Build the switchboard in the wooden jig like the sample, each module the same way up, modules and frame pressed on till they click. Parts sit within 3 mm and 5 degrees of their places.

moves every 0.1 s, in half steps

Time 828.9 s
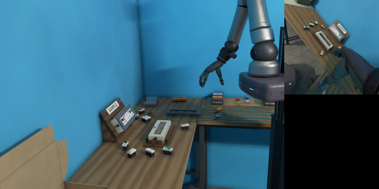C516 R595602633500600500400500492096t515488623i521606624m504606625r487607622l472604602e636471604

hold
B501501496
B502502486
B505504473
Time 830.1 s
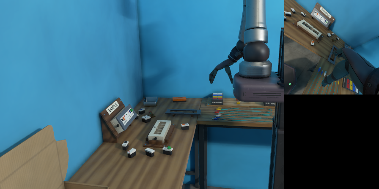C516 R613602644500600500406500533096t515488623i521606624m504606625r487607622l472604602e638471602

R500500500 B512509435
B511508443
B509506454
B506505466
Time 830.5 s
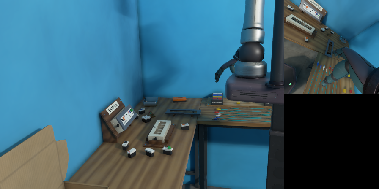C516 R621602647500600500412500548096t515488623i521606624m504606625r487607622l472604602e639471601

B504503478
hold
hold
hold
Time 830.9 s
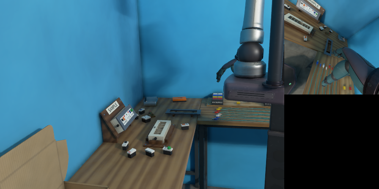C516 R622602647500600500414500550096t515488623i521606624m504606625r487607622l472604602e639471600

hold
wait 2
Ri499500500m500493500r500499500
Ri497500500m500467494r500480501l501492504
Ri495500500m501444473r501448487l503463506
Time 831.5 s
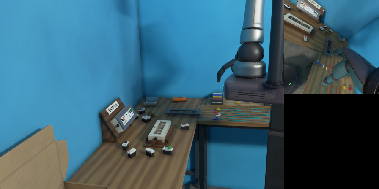C516 R622602647500600500414500550096t515488623i520606624m504596625r487602622l472603603e639471600

Ri495500500m502448456r502437457l507439486
Rm501471460r502456447l507445457
Rm501491478r502484459l505472452
Rm501498493r501498486l501496471
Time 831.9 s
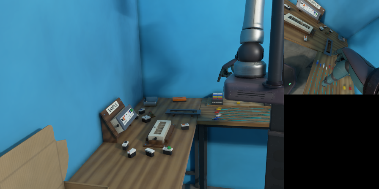C516 R622602647500600500414500550072t515488623i515605624m506544580r490540572l480538570e639471600

Rm501499494r500500498l500501493
Rm500500495r500500498l500500498
Rr500500498l500500498
Rr500500498l500500498
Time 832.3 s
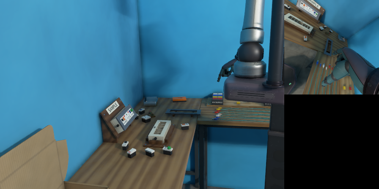C516 R622602647500600500414500550072t515488623i515605624m506544574r490539568l479539560e639471600

Rr500500498
hold
Rr500501499
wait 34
R481496508504502496500t500510502i500484502
R464494514509504493500t500512502i500483502
R446492518511506491500t500512501i500485501
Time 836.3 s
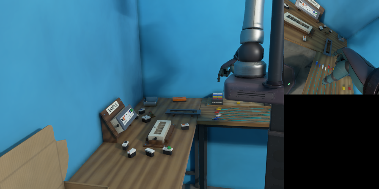C516 R620602648502600502414501551058t515495625i515593626m506544574r490540566l479539560e638470600

R440492515511506489500t500510500i500491500
R439490509512506487500t500509500i500496500
R437492501510506487500t500509500i500496500
R438492493510506485500t500513500i501486499m500500499r500500499l500500499
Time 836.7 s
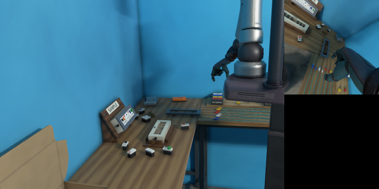C516 R610600651509599508416503554042t515507625i515585626m506544574r490540566l479539560e634469597

R440494483508506485500t500501500i500499500m501500500
R443494473506506483500t500507499i500493499m500500499
R446494462502504480500t500497499i499507500m500500501
R449496450501502478500r500500501l500500501
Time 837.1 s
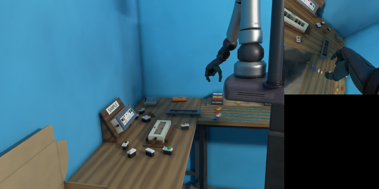C516 R600599646520597511419511557033t515513624i515580625m506544574r490540566l479539559e626466590

R453496440497500477500t500496500
R456498430495496477500
R459498423491492475500
R460496415487486472500
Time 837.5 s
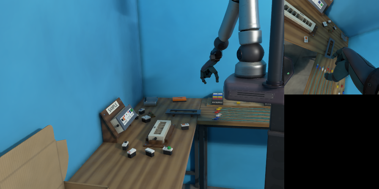C516 R594599637532594509420522555038t515510624i515584625m506544575r490540566l478539560e622465584

R460494409485478472500
R455492400479468471500
R450488395475456471500
R442482395473446475500
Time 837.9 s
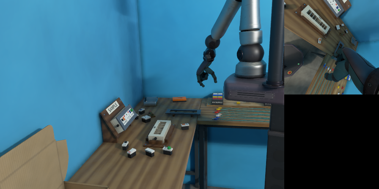C516 R587597621546588507417540539038t515510624i515584625m506544575r490540566l478539560e622465579

R436474396470438478500
R429468403470430482500
R424464409469424486500
R421460414469420490500e484504530
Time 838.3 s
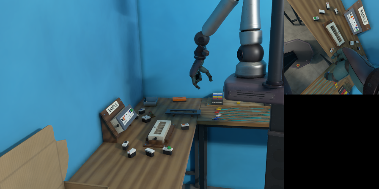C516 R576592604553584512416554499038t515510624i515584625m506544575r490540566l478539560e622465579

R419458420468416494500e479506540
R416456424470412499500e476510554
R416454430470410501500e470514567
R417454434471408503500e465520578
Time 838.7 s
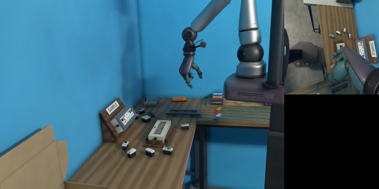C516 R562585591547585523430552451038t515510624i515584625m506544575r490540566l478539560e618466587

R419454438471408505500
R420458440473406505500
R424460443473406505500
R428464443473408505500
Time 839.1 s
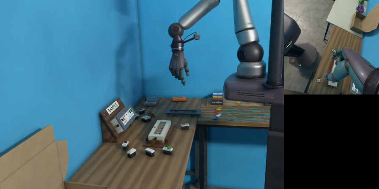C516 R546577580528591531473539412038t515510624i515584625m506544575r490540566l478539560e607473605

R432466446473408505500
R438470446473410505500
R442474447473412505500
R445480449473416503500
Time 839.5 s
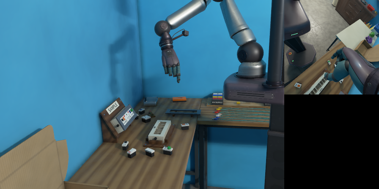C516 R536573572512595528515526405038t515510624i515584625m506544575r490540566l478539560e596480613

R451482450476418501500
R457486453476420499500
R461488453476424499500
R467492456476428497500
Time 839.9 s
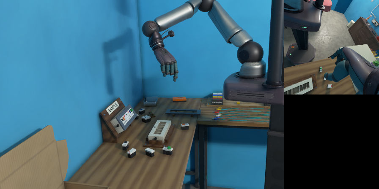C516 R527571564501599516557513419038t515510624i515584625m506544575r490540566l478539560e581491617

R471494458476434497500
R474496461478440495500
R480496463480446496500
R487498474486462496500
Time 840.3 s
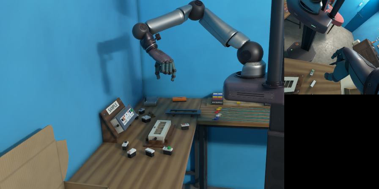C516 R522570556500600503583502444038t515510624i515584625m506544575r490540566l478539560e569500615

R495498487492480499500
hold
R504498500
hold
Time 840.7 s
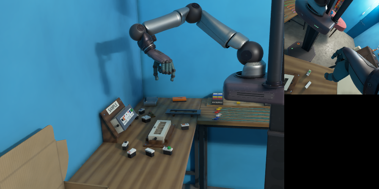C516 R521570554500600500587500451038t515510624i515584625m506544575r490540566l478539560e566502614

hold
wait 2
R506498503
hold
R506496501
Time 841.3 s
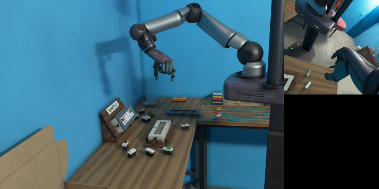C516 R521570555500600500587500451038t515510624i515584625m506544575r490540566l478539560e566502614

hold
R504498500
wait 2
R504500500
R504506500e498510502
R504514500e498518500
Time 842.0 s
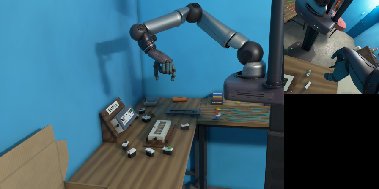C516 R522570554500600500587500451038t515510624i515584625m506544575r490540566l478539560e566502614

R504524502e498528500
R502534502e498538500
R502544500e498546500
R504552500e498552500
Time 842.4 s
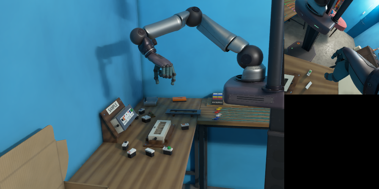C516 R522576555500600500587500451038t515510624i515584625m506544575r490540566l478539560e566508615

R504562500e496558500
R504560500e498558500
R504560500e498558500
R504554500e498556500
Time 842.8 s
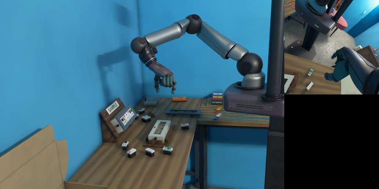C516 R522586554500600500587500451038t515510624i515584625m506544575r490540566l478539560e566517615

R504552500e498556500
R502552502e498556500
R502554502e498556500
R502552500e498554500
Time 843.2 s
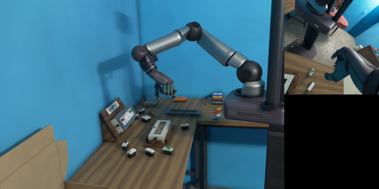C516 R522595555500600500587500451038t515510624i515584625m506544575r490540566l478539560e566526615

R504550500e498552500
R504548500e500552500
R504552500e500554500
R502552500e500556500
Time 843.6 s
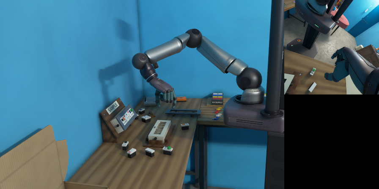C516 R522604554500600500587500451038t515510624i515584625m506544575r490540566l478539560e566535615

R502554500e498556500
R502552500e498554500
R504548500e500552500
R504550500e500552500
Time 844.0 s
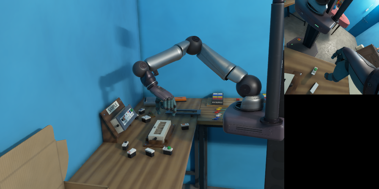C516 R522613554500600500587500451038t515510624i515584625m506544575r490540566l478539560e566544615

R504548502e500552500
R502548502e500552500
R502550502e498554500
R502550500e498554500
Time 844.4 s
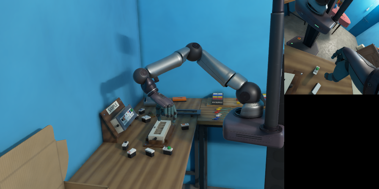C516 R522621555500600500587500451038t515510624i515584625m506544575r490540566l478539560e566552615

R504552500e498554500
R504550500e500552498
R504554500e500554498
R502554500e498556500
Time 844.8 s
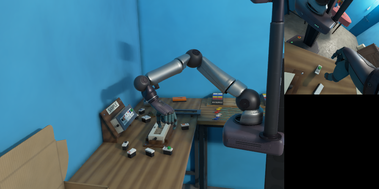C516 R522630555500600500587500451038t515510624i515584625m506544575r490540566l478539560e566561615

R502552500e498554500
R502548500e498552500
R502548500e500552500
R504550500e500554500
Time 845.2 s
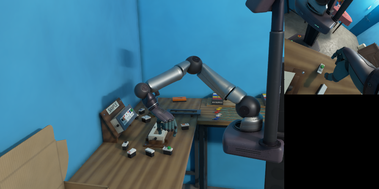C516 R522639554500600500587500451038t515510624i515584625m506544575r490540566l478539560e566570615

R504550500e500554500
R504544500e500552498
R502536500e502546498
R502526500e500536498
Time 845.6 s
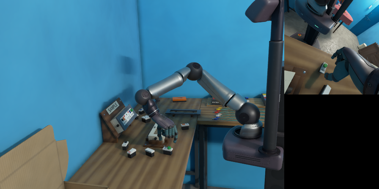C516 R522647554500600500587500451038t515510624i515584625m506544575r490540566l478539560e566578615

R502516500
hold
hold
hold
